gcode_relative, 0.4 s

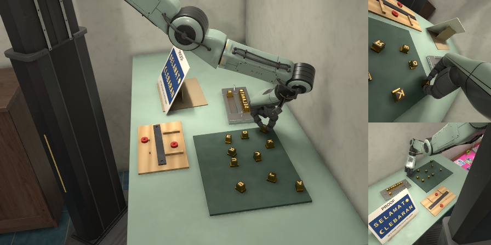R 539 246 37, 4 17 -98, -95 31 2, 4, tips 19 39 148, 21 73 150, 8 52 87, -14 49 77. Base. Camera 847 -740 757, -45 70 -56, 87 49 -8

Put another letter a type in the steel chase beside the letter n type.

G91 G1 X0.0 Y0.0 Z7.5 A0.0 B0.0 C0.0 S0.0
M100 (index) 0.3 -1.0 0.0
M100 (middle) 0.1 0.2 -3.4
M100 (ring) 0.0 0.0 -2.6
